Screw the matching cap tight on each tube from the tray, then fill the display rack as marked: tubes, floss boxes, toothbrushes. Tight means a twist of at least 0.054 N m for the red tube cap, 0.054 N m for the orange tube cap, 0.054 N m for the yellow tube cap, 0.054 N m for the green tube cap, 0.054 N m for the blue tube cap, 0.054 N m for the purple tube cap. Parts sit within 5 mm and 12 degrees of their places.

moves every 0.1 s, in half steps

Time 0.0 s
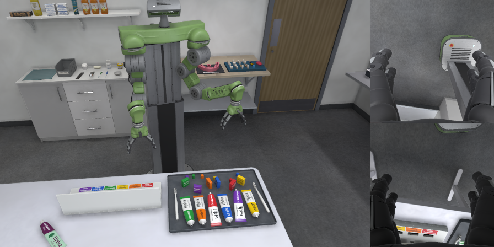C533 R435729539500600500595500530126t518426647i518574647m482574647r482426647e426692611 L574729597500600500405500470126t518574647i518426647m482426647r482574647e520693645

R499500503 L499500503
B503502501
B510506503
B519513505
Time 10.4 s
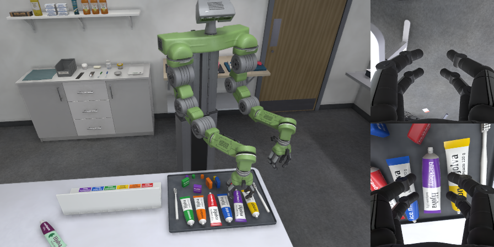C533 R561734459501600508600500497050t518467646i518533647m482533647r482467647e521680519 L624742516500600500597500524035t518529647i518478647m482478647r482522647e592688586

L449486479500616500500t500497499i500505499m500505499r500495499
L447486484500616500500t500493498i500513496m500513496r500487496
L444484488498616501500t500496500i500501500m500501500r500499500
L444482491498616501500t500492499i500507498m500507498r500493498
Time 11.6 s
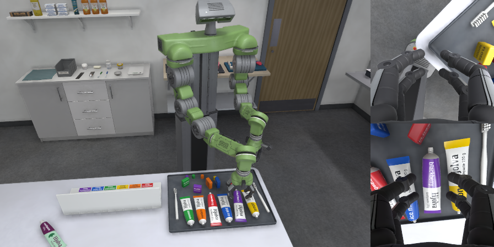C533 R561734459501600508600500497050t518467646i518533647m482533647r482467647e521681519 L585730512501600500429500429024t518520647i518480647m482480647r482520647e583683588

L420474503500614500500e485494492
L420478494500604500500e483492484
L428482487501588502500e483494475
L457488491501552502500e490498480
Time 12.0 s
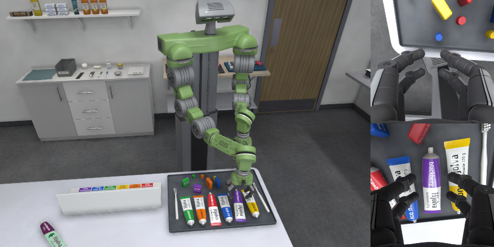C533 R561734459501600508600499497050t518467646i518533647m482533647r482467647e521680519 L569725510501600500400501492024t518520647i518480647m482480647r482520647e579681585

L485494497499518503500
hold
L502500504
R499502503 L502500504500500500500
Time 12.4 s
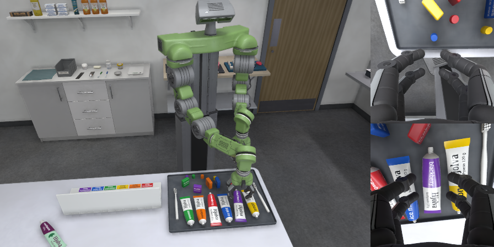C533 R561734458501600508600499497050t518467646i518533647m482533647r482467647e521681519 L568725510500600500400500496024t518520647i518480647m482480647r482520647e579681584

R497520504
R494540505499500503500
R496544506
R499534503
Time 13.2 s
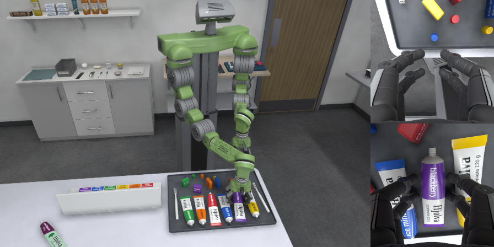C533 R560745459499600508600501497042t518472647i518530647m482530647r482470647e521685520 L568725510500600500400500496024t518520647i518480647m482480647r482520647e579681584

Rt500505500i500494500m500494500r500506500
Rt500504500i500494500m500494500r500506500
Rt500501500i500499500m500498500r500502500
Rt500506499i500493498m500492498r500508498
Rt500510497i500486495m500485495r500515495
Rt500513495i500482493m500480493r500520493
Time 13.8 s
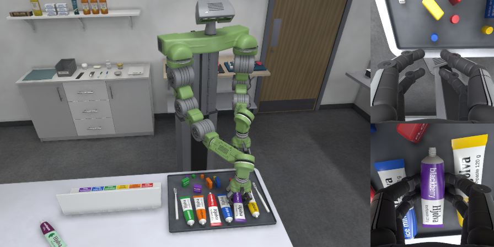C533 R560745459500600508600501497032t518477647i518525646m482527647r482474647e521685520 L568725510500600500400500496024t518520647i518480647m482480647r482520647e579681584

R500496504
Ri500484495
Rt500511496r500518494
hold
hold
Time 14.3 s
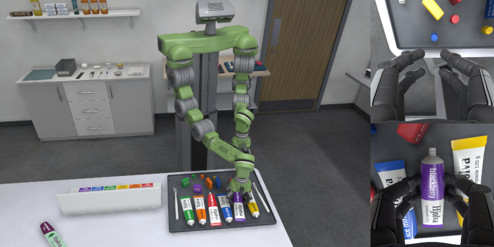C533 R560745459500600508600501497031t518477646i518524646m482526646r482474646e521685520 L568725510500600500400500496024t518520647i518480647m482480647r482520647e579681584

R501476502
R496452502498500496500
R471434501494502485500
R442428501490506471500
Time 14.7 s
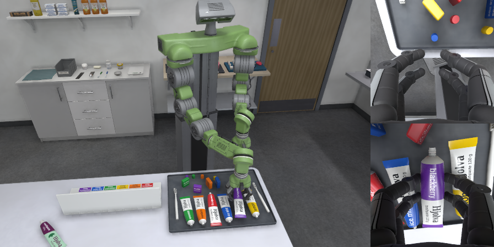C533 R559736459504600506600496496031t518477646i518524646m482526646r482474646e518684522 L569725510500600500400500496024t518520647i518480647m482480647r482520647e579681584

R422430497489524461500
R411436498492544454500 L493498504
R411444498498556452500 L470502499500502500500
R419454496504560451500 L442506496500504500500
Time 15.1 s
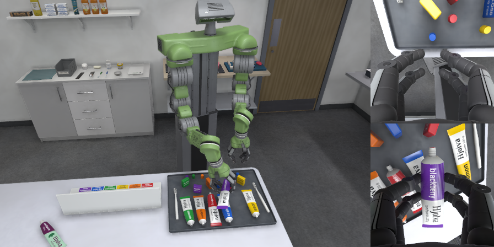C533 R542722458535593493589464471031t518477646i518524646m482526646r482474646e501688533 L566725510500600500400500496024t518520647i518480647m482480647r482520647e578682584

R424462496513560451500 L412512491500508500500
R427466497518560448500 L393514490500512500500
R427468497522558446500 L384514490498514501500
R425470498525554444500 L383514491498516501500
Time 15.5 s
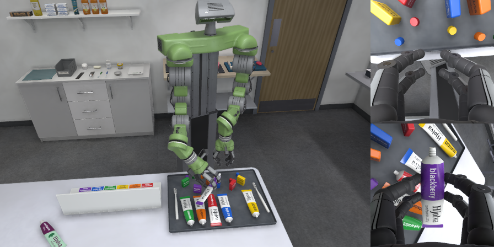C533 R527714456563575481548443433031t518477646i518524646m482526646r482474646e491690542 L545728508501600500400501504024t518520647i518480647m482480647r482520647e571683578

R423474499532550443500 L381514491499516503500
R422476497533546442500 L381512491499516503500
R417478496537540441500 L383514491499514503500
R414476495539536440500 L384514490498514501500
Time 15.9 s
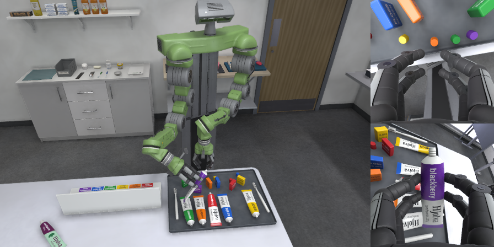C533 R510708455582549471497453412031t518477646i518524646m482526646r482474646e485689545 L519732505501600501401501516024t518520647i518480647m482480647r482520647e559681570

R414474495537528445500 L397512492498510501500
R424472496529520456500 L416508494499508503500
R454480501516510474500 L452504498
L485500501
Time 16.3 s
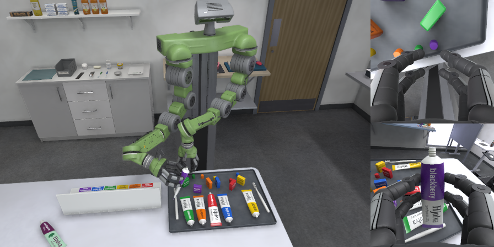C533 R494703454590527466471479407031t518477646i518524646m482526646r482474646e478686542 L501734503501600501402501522024t518520647i518480647m482480647r482520647e548678564

R505498504500500500500
hold
R502498504500500500500 L504498503498500501500
hold
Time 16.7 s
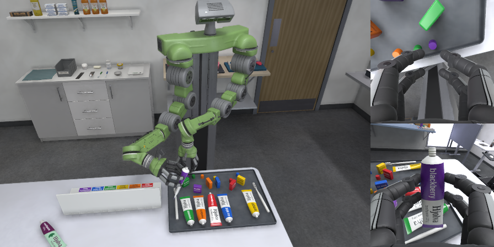C533 R495703454590527466471479407031t518477646i518524646m482526646r482474646e478686542 L501734504500600500402500522024t518520647i518480647m482480647r482520647e548679564

L498512501
R501498502 L500532500
L504542503498500501500
L504538503
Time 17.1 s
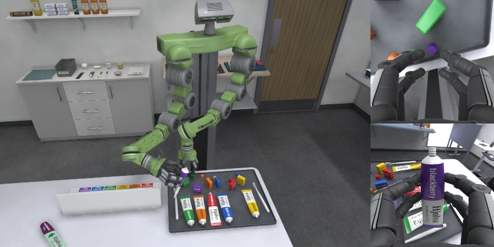C533 R494703454590527466471479407031t518477646i518524646m482526646r482474646e478686542 L501740503500600500402500522024t518520647i518480647m482480647r482520647e548681564

L504528503
L502520504
L501512502t500495500i500505500m500504500r500495500
L500508500
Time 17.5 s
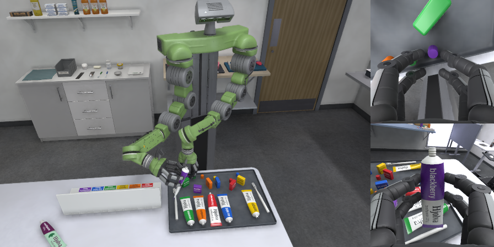C533 R494703454590527466471479407031t518477646i518524646m482526646r482474646e478686542 L501745504500600500402500521023t518519647i518480647m482482646r482520647e549683565

Lt500495500i500505500m500504501r500494500
R501498502 Lt500496500i500505500m500504501r500495500
Lt500494497i500509496m500508497r500491496
Lt500488494i500519491m500516492r500483492
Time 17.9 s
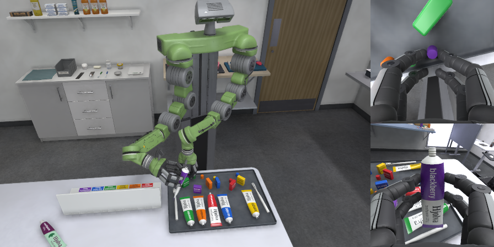C533 R494703454590527466471479407031t518477646i518524646m482526646r482474646e478686542 L501745503500600500402500521014t518515647i518485647m482487647r482512646e549683565

Lt500483492i500525488m500520489r500479489
Lt500489496i500516493m500509496r500491496
Lt500494498i500510497m500501500r500499500
L503496505
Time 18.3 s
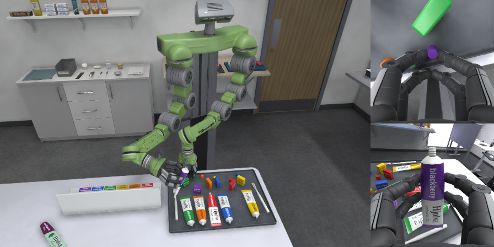C533 R494703454590527466471479407031t518477646i518524646m482526646r482474646e478686542 L501745503500600500402500522012t518514646i518486646m482493643r482505643e549683565

Lt500493497
Li500510496
hold
hold
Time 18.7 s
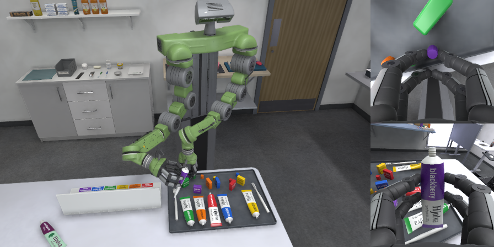C533 R494703454590527466471479407031t518477646i518524646m482526646r482474646e478686542 L501745503500600499402500522012t518514646i518486646m482493643r482506643e549683565

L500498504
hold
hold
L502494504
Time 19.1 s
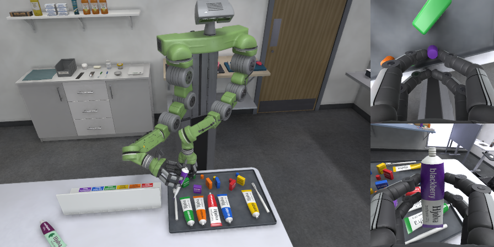C533 R494703454590527466471479407031t518477646i518524646m482526646r482474646e478686542 L501745504500600499402500522012t518514646i518486646m482493643r482506643e549683565

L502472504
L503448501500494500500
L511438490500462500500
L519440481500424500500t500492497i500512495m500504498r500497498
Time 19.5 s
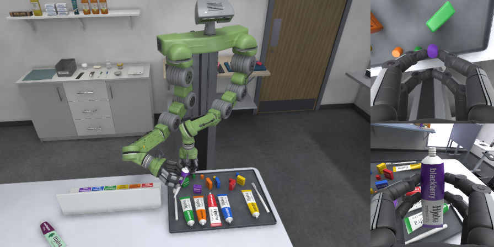C533 R494703454590527466471479407031t518477646i518524646m482526646r482474646e478686542 L502734502499600499400500503012t518514646i518486646m482493643r482506643e549680564

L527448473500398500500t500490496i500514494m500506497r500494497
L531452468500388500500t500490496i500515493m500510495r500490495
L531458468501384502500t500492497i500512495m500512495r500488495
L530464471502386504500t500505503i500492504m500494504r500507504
